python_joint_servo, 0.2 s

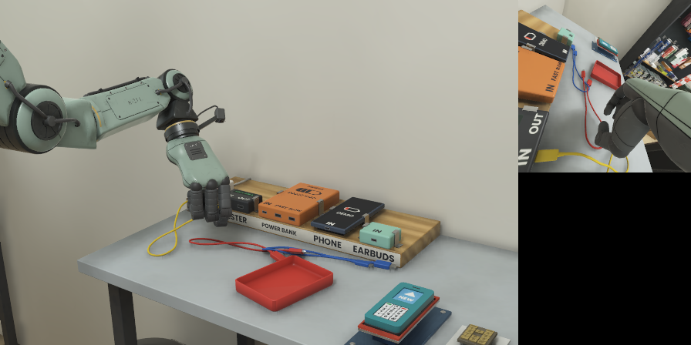R joints -27 30 62 -33 -109 115, 603 142 48, 1 0 -100, -7 -100 0, 7, tips 22 38 129, 24 75 131, 8 53 89, -13 48 80. Torso joints 728. Base. Camera 80 -916 543, 48 81 -32, 85 -52 -3
arm.servo_j([-0.479, 0.516, 1.079, -0.574, -1.905, 2.015])
arm.gripper.move(0.007)
arm.move_thumb(0.022, 0.038, 0.129)
arm.move_index(0.024, 0.075, 0.131)
arm.move_middle(0.008, 0.053, 0.089)
arm.move_ring(-0.013, 0.048, 0.080)
torso.move(0.728)
base.move(0.000, 0.000, 0.000)

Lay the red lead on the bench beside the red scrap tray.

arm.servo_j([-0.465, 0.561, 0.997, -0.541, -1.918, 2.098])
arm.gripper.move(0.006)
arm.move_thumb(0.022, 0.038, 0.128)
arm.move_index(0.024, 0.074, 0.131)
arm.move_middle(0.008, 0.053, 0.090)
arm.move_ring(-0.013, 0.049, 0.080)
